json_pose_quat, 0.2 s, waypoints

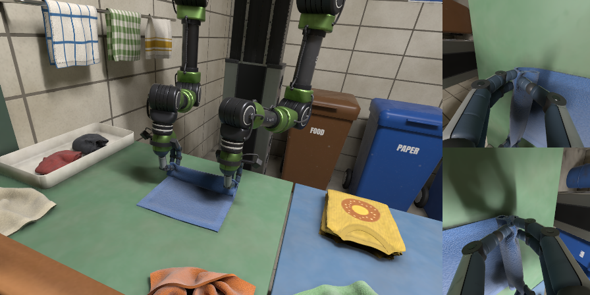R 372 -120 856, -48 0 -88, -88 0 48, 4, tips 0 -17 146, 12 4 147, -12 5 147. L 372 93 854, -48 0 -88, 88 0 -48, 2, tips 0 11 145, 12 -7 147, -12 -10 148. Base. Camera 1011 264 1273, -86 -29 -43, -36 93 8
{"right": {"position": [0.372, -0.120, 0.856], "rotation": [0.174, 0.685, -0.685, -0.175], "gripper": 0.004, "thumb": [0.000, -0.017, 0.146], "index": [0.012, 0.004, 0.147], "middle": [-0.012, 0.005, 0.147]}, "left": {"position": [0.372, 0.093, 0.854], "rotation": [0.172, -0.685, -0.685, 0.175], "gripper": 0.002, "thumb": [0.000, 0.011, 0.145], "index": [0.012, -0.007, 0.147], "middle": [-0.012, -0.010, 0.148]}, "base": [0.000, 0.000, 0.000]}

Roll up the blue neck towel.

{"right": {"position": [0.374, -0.120, 0.858], "rotation": [0.238, 0.665, -0.665, -0.241], "gripper": 0.000, "thumb": [0.000, -0.005, 0.141], "index": [0.012, -0.005, 0.143], "middle": [-0.012, -0.005, 0.143]}, "left": {"position": [0.374, 0.094, 0.856], "rotation": [0.239, -0.665, -0.666, 0.239], "gripper": 0.000, "thumb": [0.000, -0.001, 0.141], "index": [0.012, 0.004, 0.142], "middle": [-0.012, 0.002, 0.143]}}
